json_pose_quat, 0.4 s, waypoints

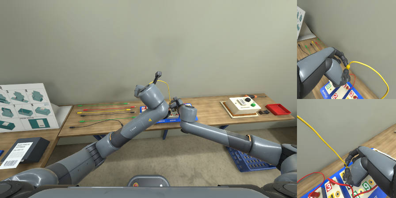R 572 -150 72, 42 59 -69, 72 -68 -15, 0, tips 16 36 107, 25 55 110, 6 44 67, -13 40 60. L 546 2 228, 59 -41 -70, -43 -89 16, 0, tips 17 -36 108, 25 -56 109, 6 -45 64, -14 -43 56. Base. Head 0 48. Camera 128 0 624, 67 0 -74, 0 -100 0
{"right": {"position": [0.572, -0.150, 0.072], "rotation": [0.214, -0.856, -0.336, -0.329], "gripper": 0.000, "thumb": [0.016, 0.036, 0.107], "index": [0.025, 0.055, 0.110], "middle": [0.006, 0.044, 0.067], "ring": [-0.013, 0.040, 0.060]}, "left": {"position": [0.546, 0.002, 0.228], "rotation": [0.157, 0.904, -0.177, 0.355], "gripper": 0.000, "thumb": [0.017, -0.036, 0.108], "index": [0.025, -0.056, 0.109], "middle": [0.006, -0.045, 0.064], "ring": [-0.014, -0.043, 0.056]}, "base": [0.000, 0.000, 0.000], "head": [-0.001, 0.836]}

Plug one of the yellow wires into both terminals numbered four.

{"right": {"position": [0.572, -0.150, 0.060], "rotation": [0.215, -0.857, -0.335, -0.327], "thumb": [0.019, 0.046, 0.102], "index": [0.024, 0.043, 0.102], "middle": [0.006, 0.045, 0.064], "ring": [-0.013, 0.041, 0.057]}, "left": {"thumb": [0.020, -0.048, 0.101], "index": [0.024, -0.045, 0.102]}}
